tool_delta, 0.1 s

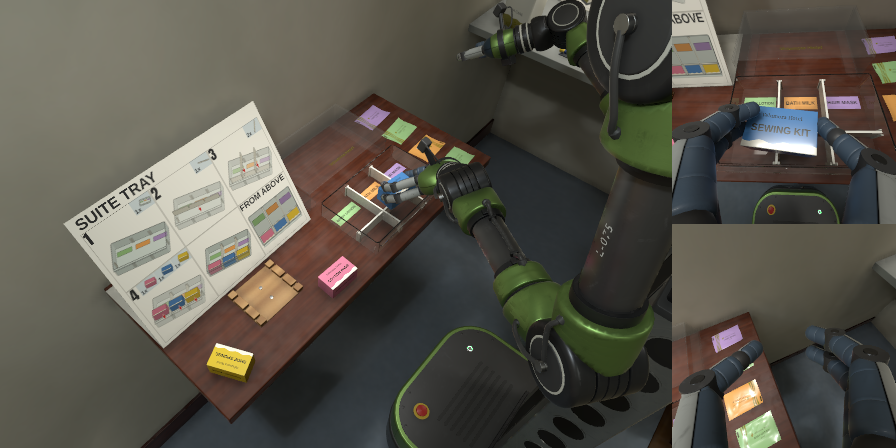R 344 673 1059, -36 64 68, 88 0 47, 44, tips 0 -31 145, 12 30 147, -12 30 147. L 149 769 716, -59 66 47, 69 12 71, 63, tips 0 41 145, 12 -33 146, -12 -45 147. Base. Camera 895, 2 79 62, 100 -2 0

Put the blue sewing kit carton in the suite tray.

R500500500500500500499t500500500i500500500m500500500 L482531506509500489484t500489499i500502500m500513499 B500500500
